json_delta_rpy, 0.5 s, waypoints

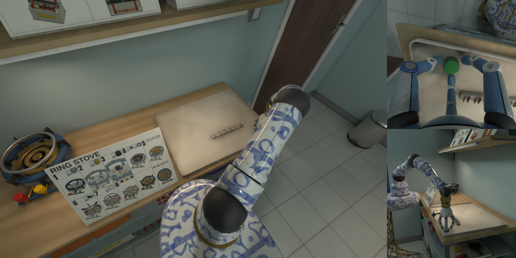R 341 -497 826, -1 1 -100, 32 95 1, 45, tips 0 -30 146, 26 15 146, -26 15 147. Base. Camera 7 116 1601, 55 -28 -79, -46 -89 0

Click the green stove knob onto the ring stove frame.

{"arm": {"grip": 0.23, "thumb": {"thumb_x": 0.0, "thumb_y": 5.7, "thumb_z": 0.0}, "index": {"index_x": -5.3, "index_y": -2.7, "index_z": 0.0}, "middle": {"middle_x": 7.0, "middle_y": -4.2, "middle_z": 0.0}}, "base": {"forward": 0.0, "left": -0.1, "turn_left": 0.0}}
